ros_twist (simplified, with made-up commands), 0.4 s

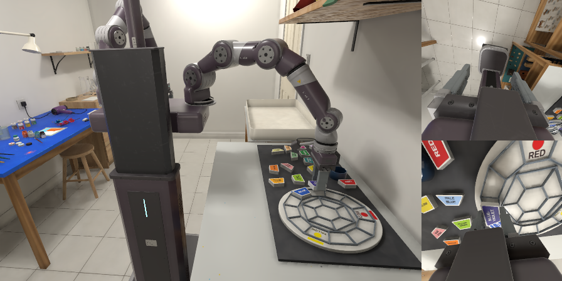R -178 -622 886, 1 1 -100, -100 -1 -1, 36. L 342 71 1023, 0 0 -100, 0 -100 0, 94. Base. Camera -909 -353 1342, 92 12 -38, 11 -99 -4

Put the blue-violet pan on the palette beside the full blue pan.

right_twist: {linear: {x: 0.001, y: 0.004, z: -0.050}, angular: {x: 0.00, y: 0.00, z: 0.00}}
right_gripper: {position: 0.026}
left_twist: {linear: {x: 0.000, y: 0.000, z: 0.000}, angular: {x: 0.00, y: 0.00, z: 0.00}}
left_gripper: {position: 0.094}
cmd_vel: {linear: {x: 0.000, y: 0.000}, angular: {z: 0.000}}
